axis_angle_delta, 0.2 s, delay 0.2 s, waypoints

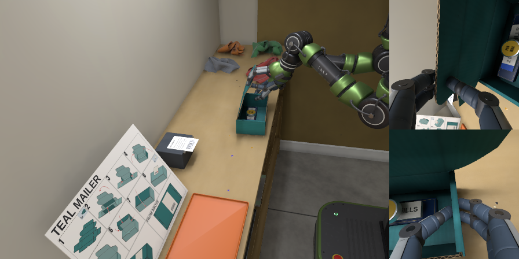R 572 -164 913, 67 0 -74, 3 -100 2, 3, tips 0 -8 144, 12 12 146, -12 12 146. L 568 1 1060, 86 5 -51, -51 -3 -86, 0, tips 0 -4 142, 12 -19 145, -12 -19 145. Base. Camera 388 1133 1674, 30 -76 -58, -95 -30 -10

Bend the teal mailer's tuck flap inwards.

right position: -1.1 3.3 0.0; rotation: -0.18 0.64 0.75 0.4; gripper: 0.0; thumb: 0.0 2.2 -1.3; index: 0.0 -1.9 -0.8; middle: 0.0 -2.0 -0.9
left position: -0.1 3.2 0.0; rotation: -0.25 0.95 0.19 0.9; thumb: 0.0 -1.5 -0.9; index: 0.0 1.8 -0.7; middle: 0.0 1.7 -0.7
base: 0.0 0.0 0.0
